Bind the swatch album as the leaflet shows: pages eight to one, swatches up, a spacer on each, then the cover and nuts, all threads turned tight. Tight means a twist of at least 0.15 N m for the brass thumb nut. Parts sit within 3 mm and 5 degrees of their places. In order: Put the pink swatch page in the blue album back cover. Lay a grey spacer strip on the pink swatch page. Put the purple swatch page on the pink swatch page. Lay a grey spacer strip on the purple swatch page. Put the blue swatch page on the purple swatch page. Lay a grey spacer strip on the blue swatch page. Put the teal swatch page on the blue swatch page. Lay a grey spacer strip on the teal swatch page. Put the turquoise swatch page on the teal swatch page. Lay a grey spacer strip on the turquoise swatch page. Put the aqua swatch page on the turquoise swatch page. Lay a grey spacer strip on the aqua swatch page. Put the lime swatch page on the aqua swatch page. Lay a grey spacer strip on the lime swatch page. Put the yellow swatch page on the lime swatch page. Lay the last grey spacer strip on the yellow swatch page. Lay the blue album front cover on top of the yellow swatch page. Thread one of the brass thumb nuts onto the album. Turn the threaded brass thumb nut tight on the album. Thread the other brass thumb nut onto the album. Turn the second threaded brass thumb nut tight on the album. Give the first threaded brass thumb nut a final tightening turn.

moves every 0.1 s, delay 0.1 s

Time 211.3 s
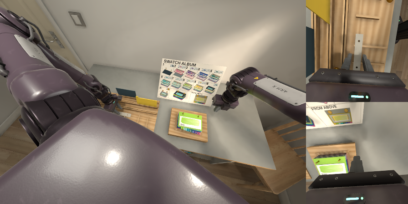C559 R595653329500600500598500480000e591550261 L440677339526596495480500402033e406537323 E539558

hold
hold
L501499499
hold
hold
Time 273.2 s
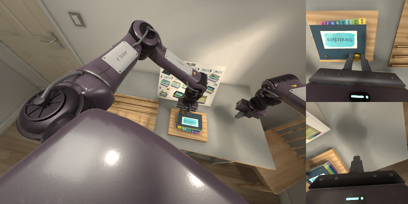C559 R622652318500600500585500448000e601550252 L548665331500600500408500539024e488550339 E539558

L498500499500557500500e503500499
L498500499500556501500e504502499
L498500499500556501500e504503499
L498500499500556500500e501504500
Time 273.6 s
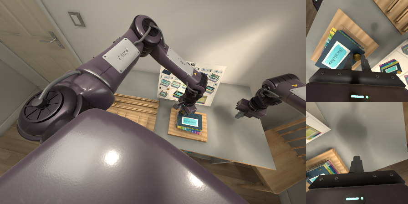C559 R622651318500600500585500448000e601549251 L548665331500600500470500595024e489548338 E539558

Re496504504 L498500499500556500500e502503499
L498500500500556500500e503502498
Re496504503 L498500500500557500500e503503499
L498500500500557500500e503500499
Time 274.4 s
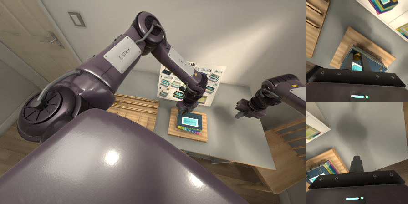C559 R622652318500600500585500448000e601550252 L548665331500600500599500516024e492544337 E539558

hold
hold
L500499499501500500500
hold
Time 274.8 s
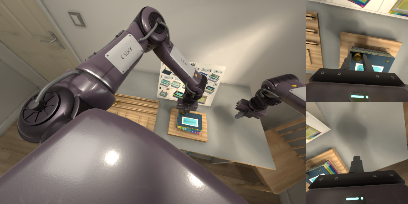C559 R622652318500600500585500448000e601550251 L547665331500600500599500487034e494542335 E539558

hold
hold
hold
L499499500500477500500
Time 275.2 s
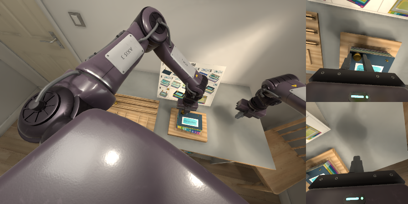C559 R622652318500600500585500448000e601550252 L547665331500600500599500487034e494542336 E539558

L499499500500453500500
L498500499500445500500
L499500499500445500500
L499500500500445500500
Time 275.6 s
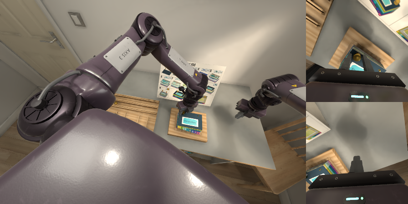C559 R622652318500600500585500448000e601550251 L547665331500600500591500541034e490547338 E539558

L499499500500445500500
L499499499501445500500
L499499499501445500500
L499500499500445499500
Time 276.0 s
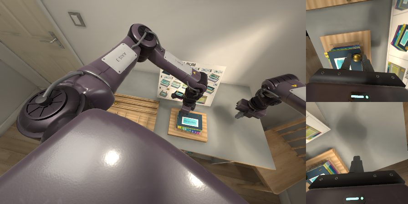C559 R622652318500600500585500448000e601550251 L548665331499600500520500598034e485556340 E539558

L499500499500445499500
L499500499500446500500
L499499499500445500500e498512499
L499499499501445500500
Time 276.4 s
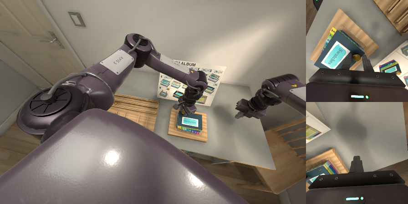C559 R622652318500600500585500448000e601550251 L548665331500600500441500581034e482562340 E539558

L500499499501445500500
L499499499500445500500
L499499499500445500500
L499500499500445500500
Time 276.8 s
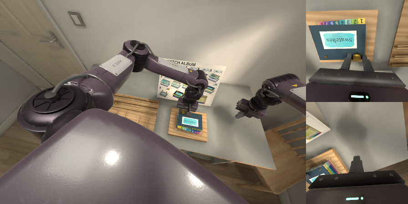C559 R622651318500600500585500448000e601549251 L547665331500600500402500520034e480567340 E539558

L499500499500445500500e500509497
L499500499500445500500e503502498
L500499499500445500500e503500499
L500499499500445500500e503500499
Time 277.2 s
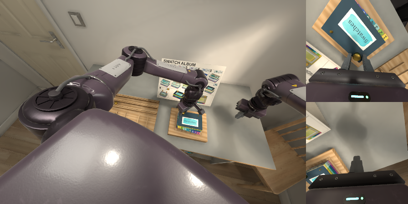C559 R622652318500600500585500448000e601550251 L547665331500600500419500441034e479571339 E539558

L499499499501445500500e502501499
L499499499501445500500e503500499
L499499499500445500500e503499499
L500499499500445499500e503500499
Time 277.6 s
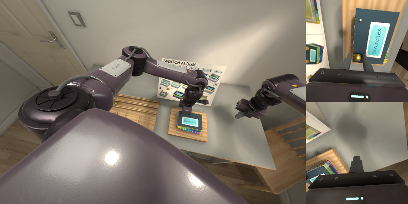C559 R622651318500600500585500448000e601550251 L547665331500600501490501400034e479571339 E539558

L499500499500445499500e503501499
L499500499500445500500e502501499
L499499499500448500467
L499499499500460500500
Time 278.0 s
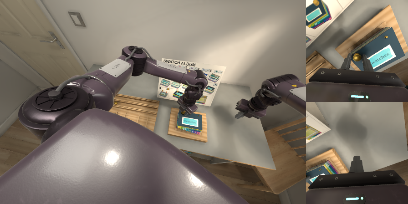C559 R622652318500600500585500448000e601550251 L548665331500600500574500433034e479572339 E539558

L498499499500475500500
L499499499500488500500
hold
hold
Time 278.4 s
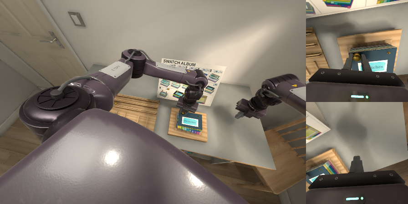C559 R622651318500600500585500448000e601550251 L548665331500600500592500460025e478573338 E539558

hold
hold
L499499499500524500500
L499499499500548500500e506487502
L499499499500556500500
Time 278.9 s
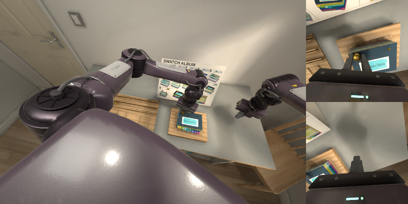C559 R622651318500600500585500448000e601550251 L548665331500600500579500439025e478573339 E539558

L499499499500556500500
L499499499500557500500
L499499499500557500500e508485501
L499499499500556500500
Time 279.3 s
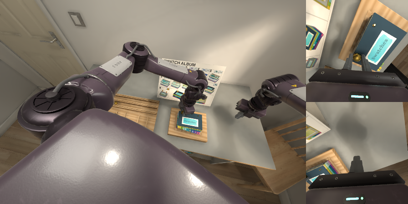C559 R622652318500600500585500448000e601550251 L548665331500600500495500400025e481565340 E539558

L498499499500556500500
L498499499500556500500
L498499499500557501500e511485498
L499499499500557501500
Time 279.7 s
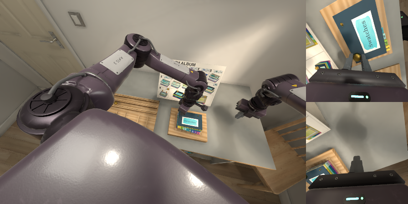C559 R622651318500600500585500448000e601550251 L547665331500600500429500430025e482561340 E539558

L499499499500556500500
L499499499500556500500e513483496
L499499499500557500500
L498499499500557500500
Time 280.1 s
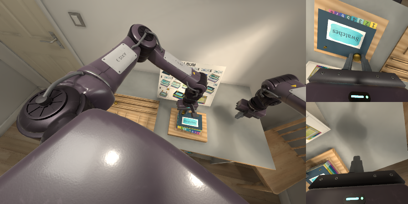C559 R622652318500600500585500448000e601550252 L548666331500600500402500519025e488552339 E539558

L498499499501556500500e508491497
Re497506503 L498499499501556500500e507496497
Re497506504 L498499499500556500500e504500498
L498499499500556501500e504502499
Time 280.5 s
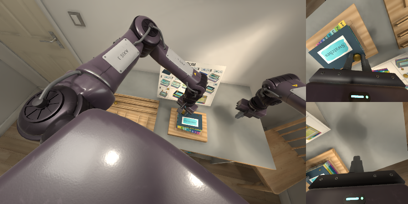C559 R622651318500600500585500448000e601550251 L547665331500600500441500581025e489548338 E539558

L498499499500556501500e503504499
L498499499500557500500e503501498
Re496503505 L498499500500557500500e503502499
L498499500500556501500e503503499
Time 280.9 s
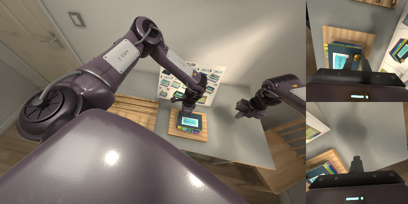C559 R622652317500600500585500448000e601550251 L547666331500600500523500597025e489548338 E539558

Re496505504 L498499500500556500500e502504499
L499500499500556500500e505499498
L499500499500556500500
L499500499500557500500
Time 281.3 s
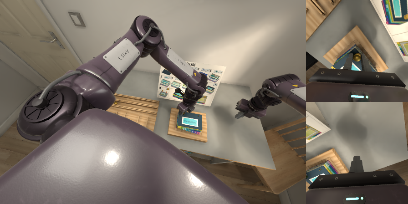C559 R622652318500600500585500448000e601551251 L548665331500600500593500537025e491546337 E539558

L498500499501553500510
L498499500501533500508
hold
L499499500500501500500
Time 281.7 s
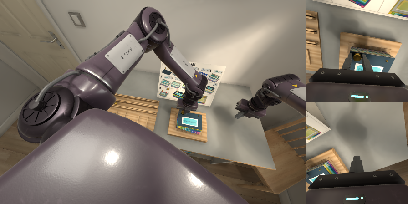C559 R622652318500600500585500448000e601551251 L547665331500600500599500487035e493542336 E539558

hold
hold
hold
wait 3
L499499498500477500500
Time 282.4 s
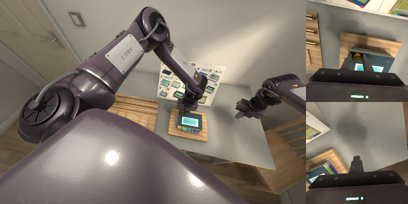C559 R622652318500600500585500448000e601551251 L547665331500600500599500487033e494542336 E539558

L500499498500454500500
L499500499500445500500
L499500499500445500500
L499499499500445500500
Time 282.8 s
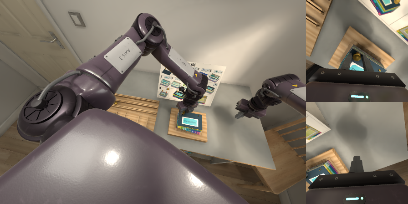C559 R622652318500600500585500448000e601551251 L548665331500600500586500551033e489549338 E539558

L499499499500445500500
L499499499500445500500
L499499500501445500500
L499499500501445500500
